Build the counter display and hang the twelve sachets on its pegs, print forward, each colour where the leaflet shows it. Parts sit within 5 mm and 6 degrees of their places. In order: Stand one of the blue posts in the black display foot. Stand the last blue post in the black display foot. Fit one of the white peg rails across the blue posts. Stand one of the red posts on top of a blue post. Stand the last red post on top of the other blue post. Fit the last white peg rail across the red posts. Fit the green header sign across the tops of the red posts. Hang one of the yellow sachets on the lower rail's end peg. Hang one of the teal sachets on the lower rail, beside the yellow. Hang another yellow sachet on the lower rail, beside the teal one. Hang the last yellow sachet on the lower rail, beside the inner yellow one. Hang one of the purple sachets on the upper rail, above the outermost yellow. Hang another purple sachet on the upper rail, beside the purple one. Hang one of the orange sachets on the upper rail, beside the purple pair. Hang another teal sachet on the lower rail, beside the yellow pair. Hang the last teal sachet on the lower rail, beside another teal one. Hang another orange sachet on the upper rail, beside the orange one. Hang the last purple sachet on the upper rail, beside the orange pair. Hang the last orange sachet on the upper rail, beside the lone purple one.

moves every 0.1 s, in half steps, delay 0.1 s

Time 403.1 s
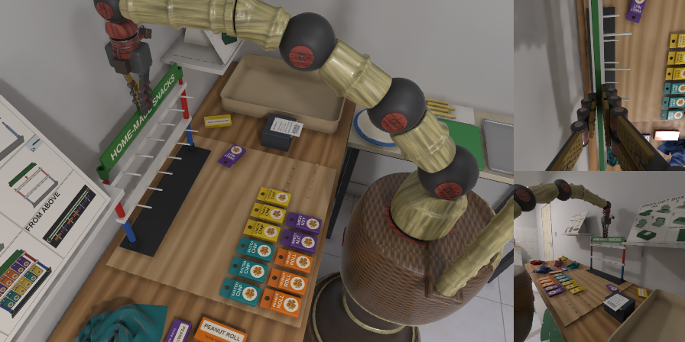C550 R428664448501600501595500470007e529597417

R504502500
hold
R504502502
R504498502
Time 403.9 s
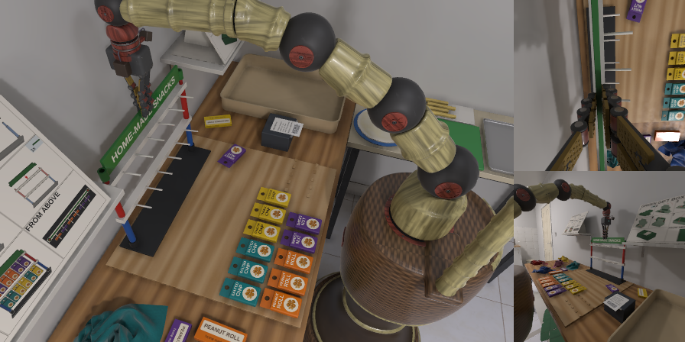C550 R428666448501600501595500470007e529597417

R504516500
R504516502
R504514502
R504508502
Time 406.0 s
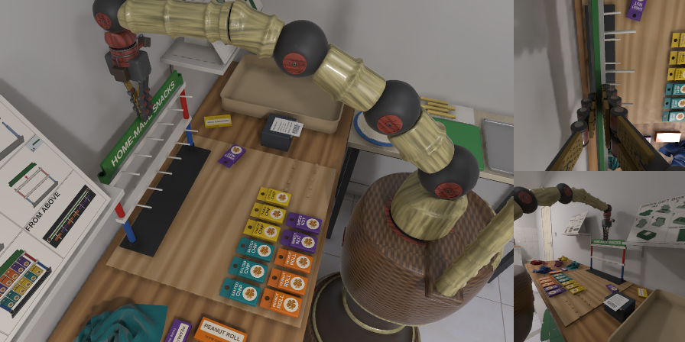C550 R427670448502600500595498470007e527600418

hold
hold
hold
hold
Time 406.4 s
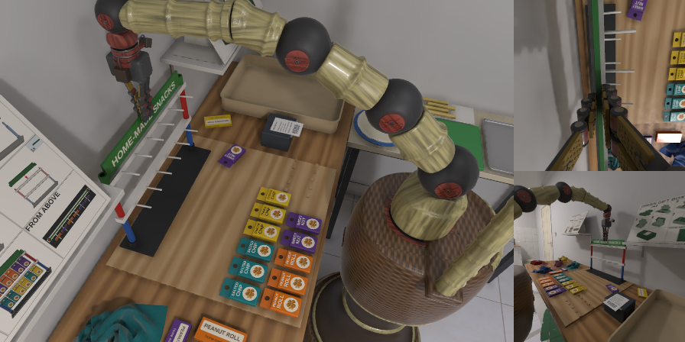C550 R427670448502600500595499470007e527599418

R506498500500500500540
R506498500500500500540
R504498500500500500540
R504498500500500500540
R504498502500500500540
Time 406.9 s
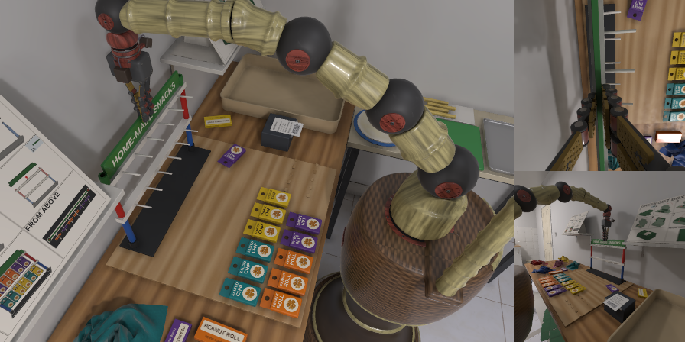C550 R427670448502600500595498470007e527599418

R504498502500500500540
R504496502500500502540
R504496500500500502536
hold
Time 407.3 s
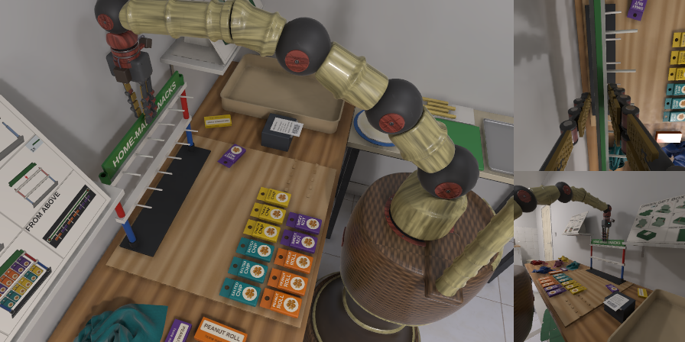C550 R427670448501600500595499470036e528599418

hold
hold
hold
R506490502
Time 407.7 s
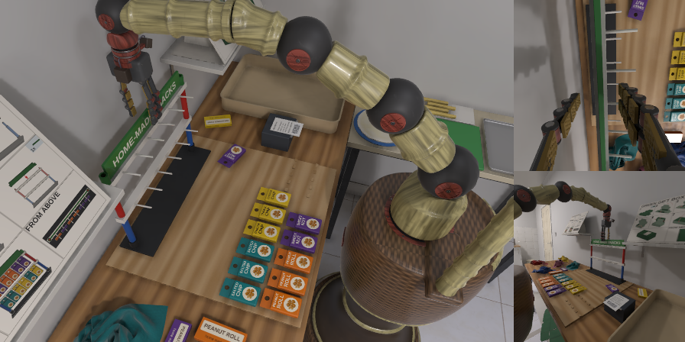C550 R427670448501600500595499470059e528599418

R506480502
R508464500
R512452498500502500500
R530452493500508498500
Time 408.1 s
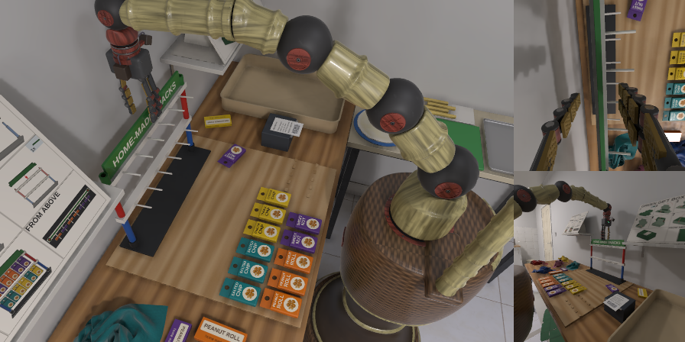C550 R427667448501600500595499470059e528598417

R554464484500516498500
R583480476500526496500
R609486469500534496500
R619506472502542496500
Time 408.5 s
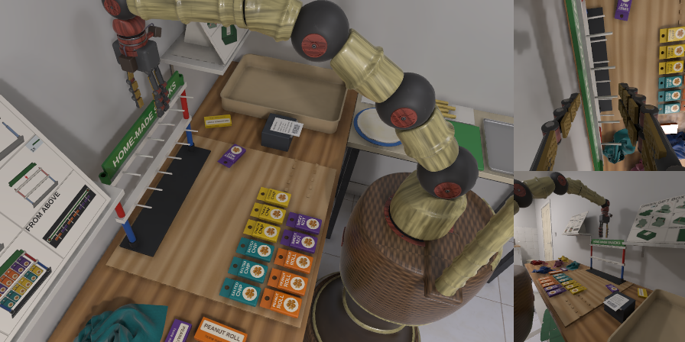C550 R439660444503600500590498457059e542583413

R615534481502546494500
R604570495502548492500
R590594505500548492500
R584610514502548494500
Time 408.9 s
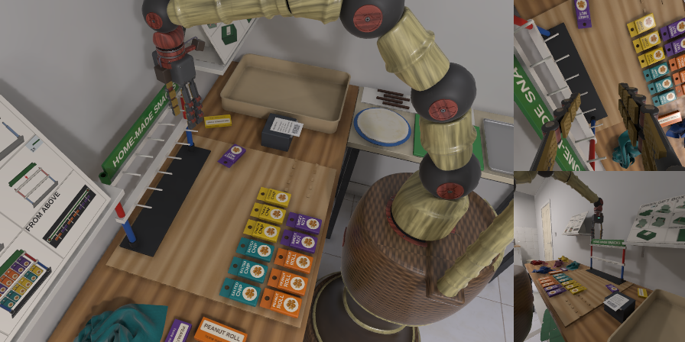C550 R461669441506600501572496431059e555573410

R580612516502550494500
R581612518502550494500
R577612518502552494500
R575616520504552496500
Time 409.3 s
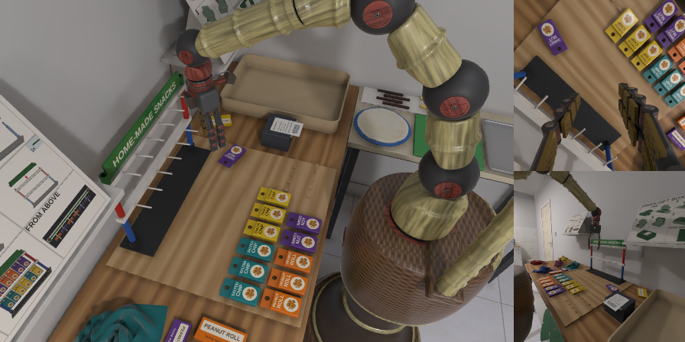C550 R476693444510600499544495410059e558575413

R573618520504550496500
R573618522504550494500
R571616522504552494500
R567608522504550496500
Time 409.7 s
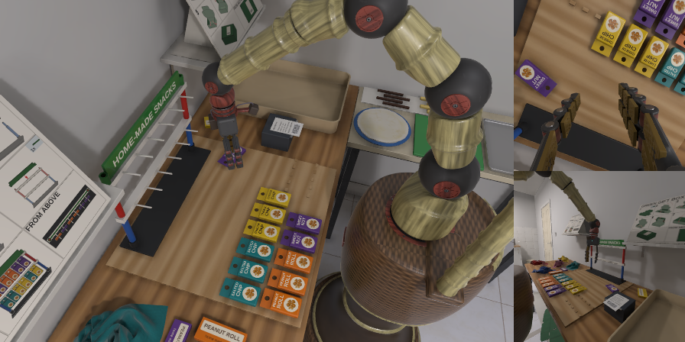C550 R489714447512599498514496401059e556579417

R561598518504544496500
R552582514504538496500
R540566511504530496500
R528546509504522498500
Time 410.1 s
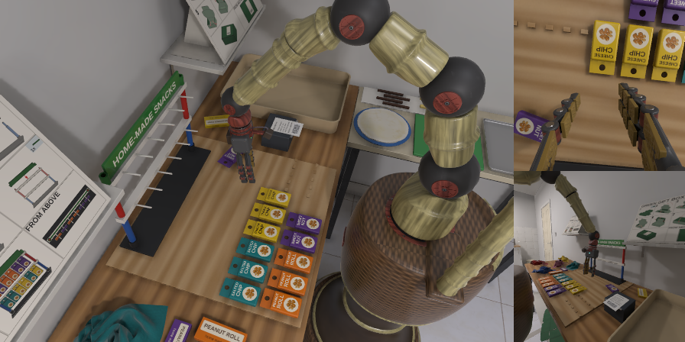C550 R501735451515599495482498402059e552586423

R520530505502514500500
R512514502502508500500
R508504500
hold
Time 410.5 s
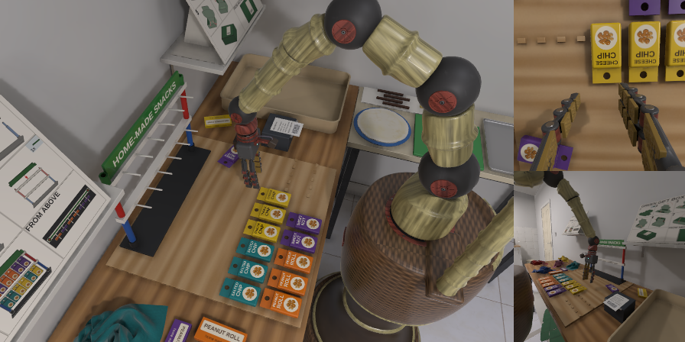C550 R505743452515599495470500405059e551590426

hold
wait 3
R500496498
hold
hold
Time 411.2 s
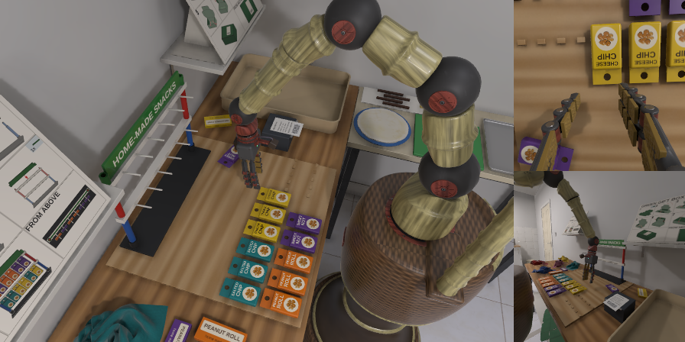C550 R505743452515599496470500405059e551590426

R502498500
hold
B499500500
B490502500
B476505500
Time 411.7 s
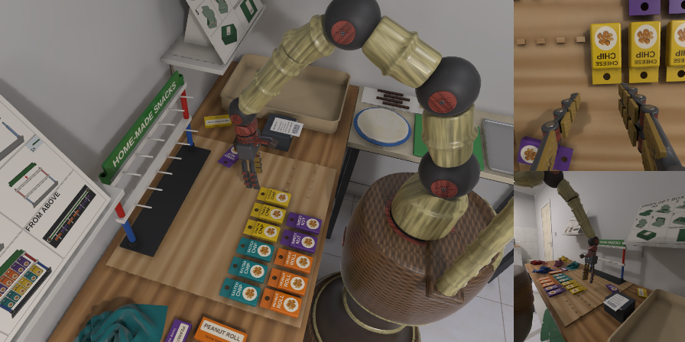C550 R505743452516599495470500405059e552590425

B462507500
B455508500
B458508500
B471506500
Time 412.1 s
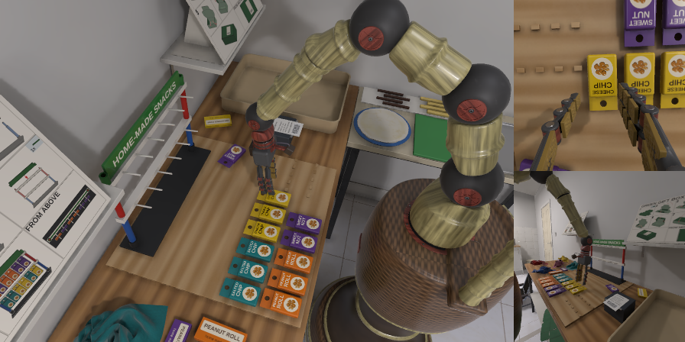C550 R522742444515599496470500405059e567589418

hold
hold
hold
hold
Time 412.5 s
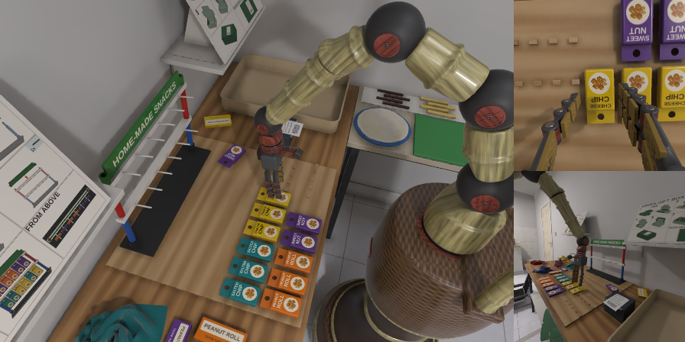C550 R522743443516599496470500404059e568591417

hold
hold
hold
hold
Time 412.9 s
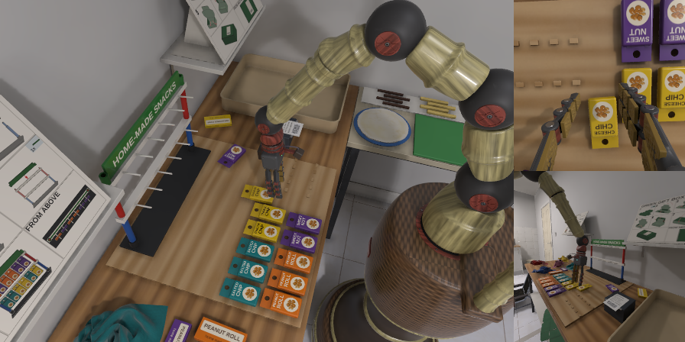C550 R523742443515599496470500405059e569590416

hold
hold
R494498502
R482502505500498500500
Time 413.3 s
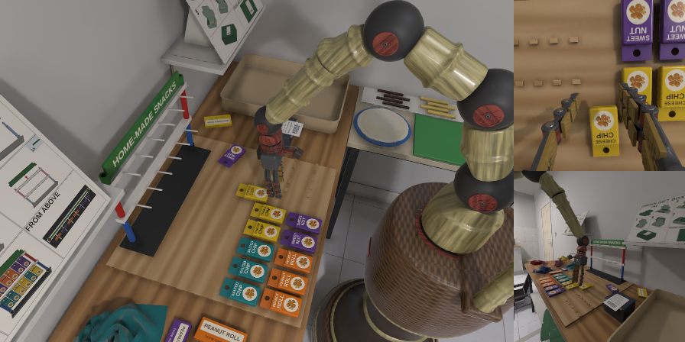C550 R523743443515599496470500405059e568590416

R460506509
R444510512500496500500
R438510514
R446512512500496502500
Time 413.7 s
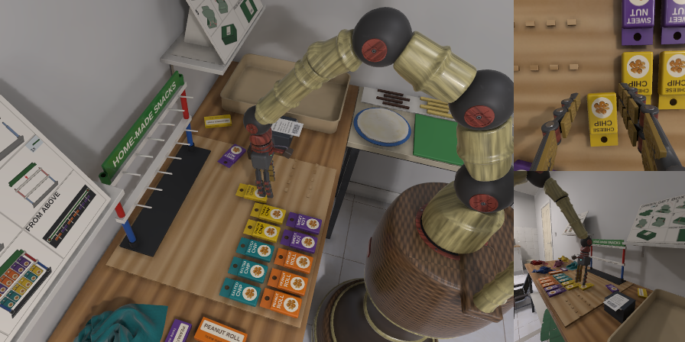C550 R513745445516599496472500404059e562596418

R464514509
R482518505
R496522500
R502524500
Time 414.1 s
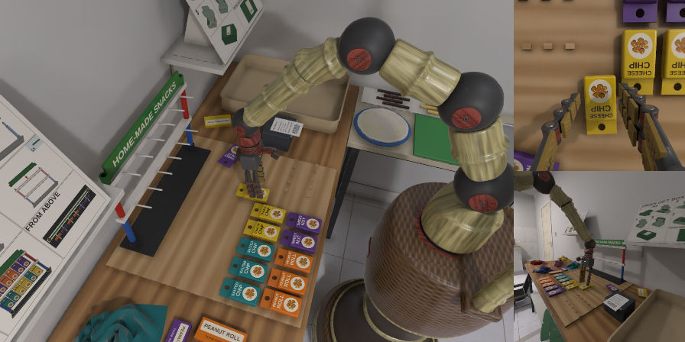C550 R507749447516599496473500404059e559600419

R506524500
R506522500
R506518498
R504514498
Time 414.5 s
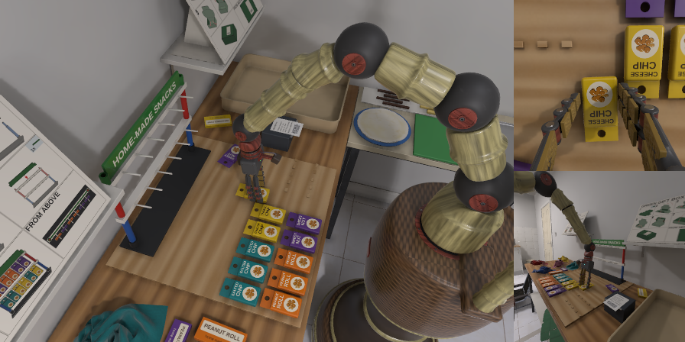C550 R508754446515599496473500404059e557604420

R504508498
hold
hold
R502496500
hold
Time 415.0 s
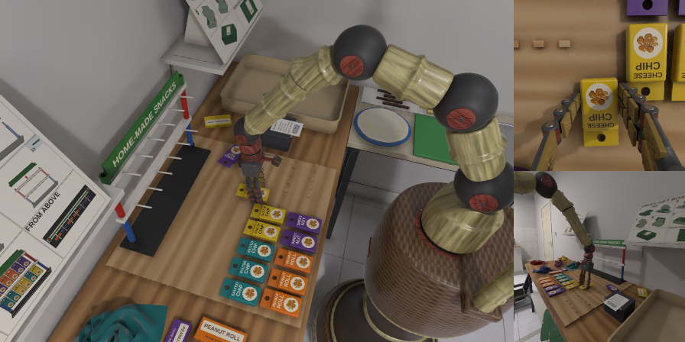C550 R508756446515599496473500404059e557604420

R502492500
R502486500
R500470500
R500456500
R494446502
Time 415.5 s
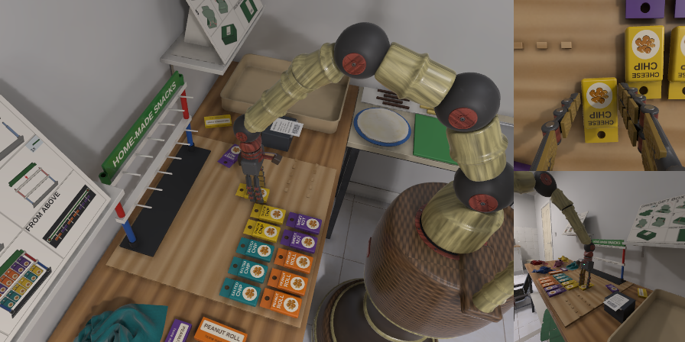C550 R508751446515599496473500404059e558601419

R488450504
R484460506
R486474504
R494486502
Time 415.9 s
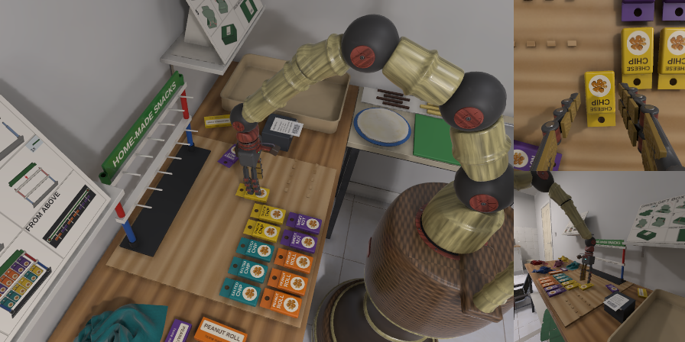C550 R505743447515599496473500404059e560598418

hold
R502494500
hold
hold
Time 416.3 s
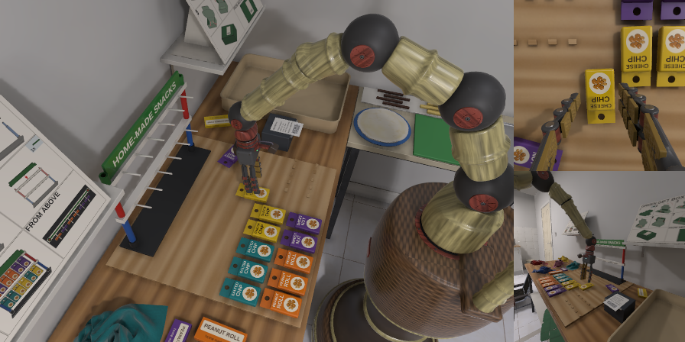C550 R505743447515599496473500404059e560598418

R504506500
R504516500
R508532498
R508544498
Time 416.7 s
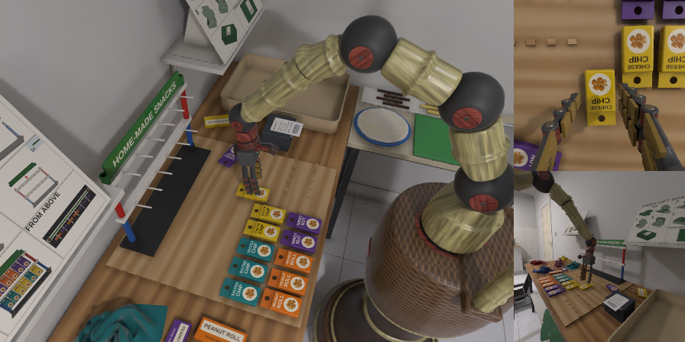C550 R505746447515599496473500404059e559599419

R510548496
R508538498
R506524498
R506514500
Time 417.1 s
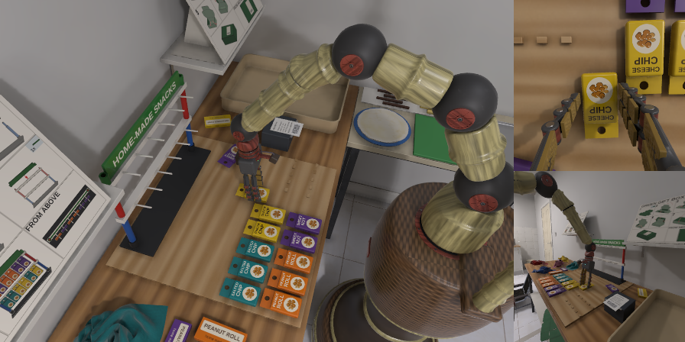C550 R507755447516599496473500404059e556604420

hold
hold
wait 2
R502498498500500500486
hold
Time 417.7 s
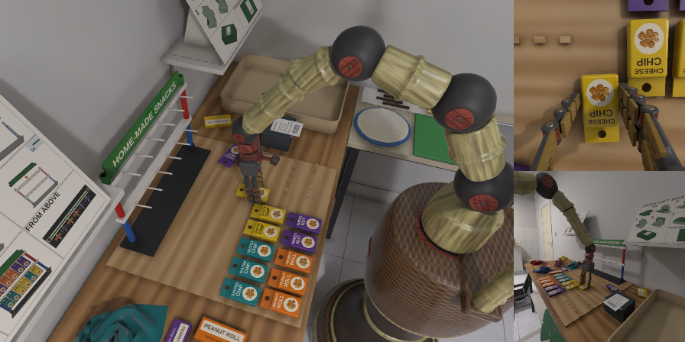C550 R507756447515599496473500404059e556605420

hold
hold
hold
hold
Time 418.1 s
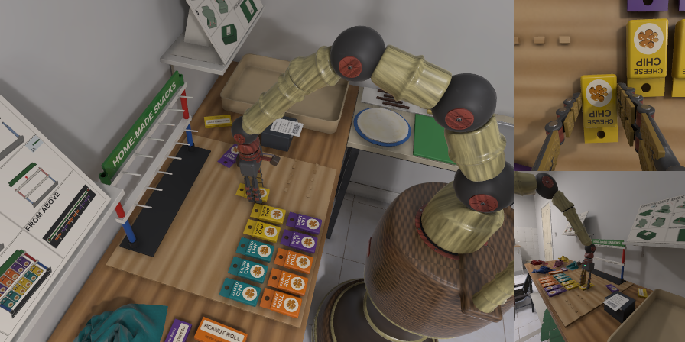C550 R507756447515599496473500404050e556605420

hold
hold
R502492500
R502480500
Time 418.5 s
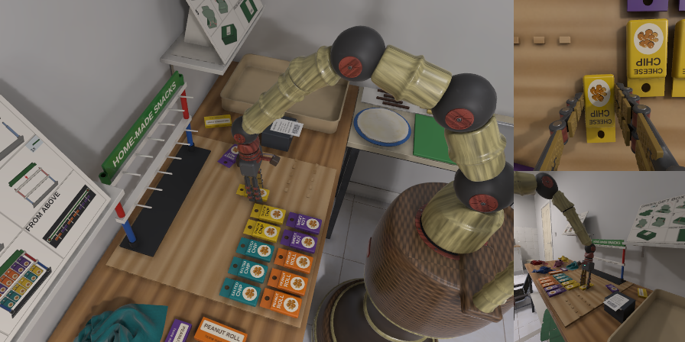C550 R507755447515599496473500404046e556605420

R498462502500500504500
R494444506502500508500
R486442510504502516497
R476454517509504526508
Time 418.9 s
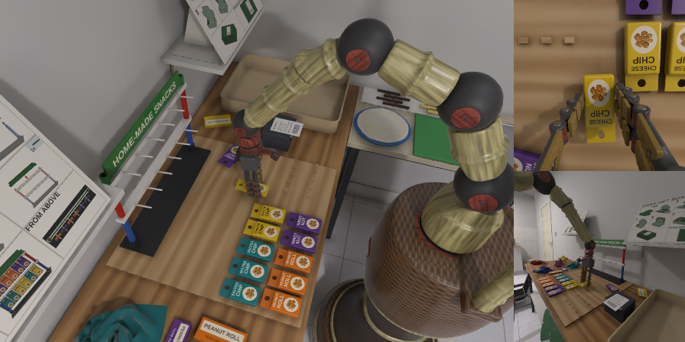C550 R505747448510599497473500404046e561598419

R469472525513506534500
R461480531519506543500
R455480535523506549490
R451478537526506551500
